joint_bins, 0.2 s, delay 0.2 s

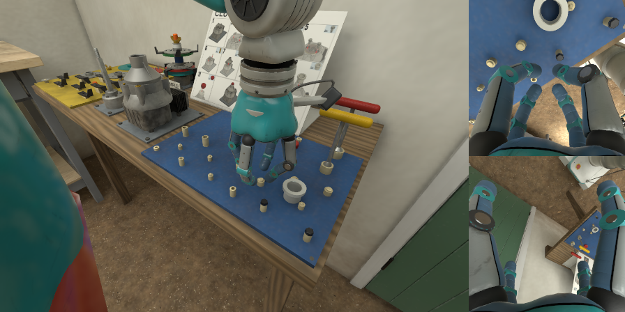R joints 121 70 -78 96 127 -109 -32, 383 -249 1301, 0 0 -100, 0 100 0, 126, tips 0 -73 123, 72 0 123, 0 72 123, -72 0 123. L joints 68 59 -85 130 -109 76 11, 322 211 881, 1 0 -100, 24 -97 0, 23, tips 0 18 123, 18 0 123, 0 -18 123, -18 0 123. Torso joints 482. Base. Head 47 37. Camera 136 63 1089, 54 58 -61, 73 -68 0

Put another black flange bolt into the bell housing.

128 128 128 128 128 128 128 255 128 128 128 128 128 128 128 128 128 128 128 128 128 124 128 126 127 129 130 47 128 128 128 128 128 128 128 128 128 128 128 128 128 128 128 128 128 128
